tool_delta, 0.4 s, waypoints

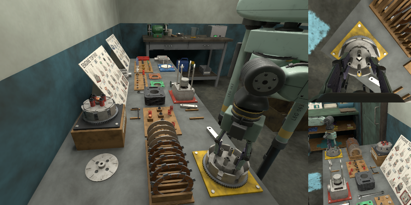R 227 356 300, -1 100 0, -77 0 63, 54. Base. Camera 431, 0 51 86, 100 -1 0

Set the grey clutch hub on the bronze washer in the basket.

R500500500500499501512 B500500500
